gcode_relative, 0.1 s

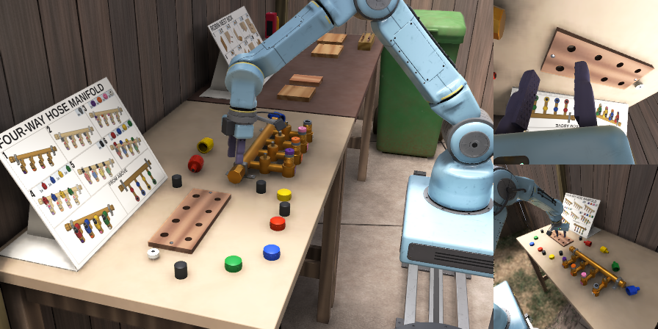R 574 206 116, 5 15 -99, -64 76 9, 40. Camera 204 1311 662, 27 -86 -44, -95 -30 0

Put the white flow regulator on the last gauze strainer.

G91 G1 X5.7 Y22.2 Z-1.7 A0.5 B-0.4 C2.4 S40.5
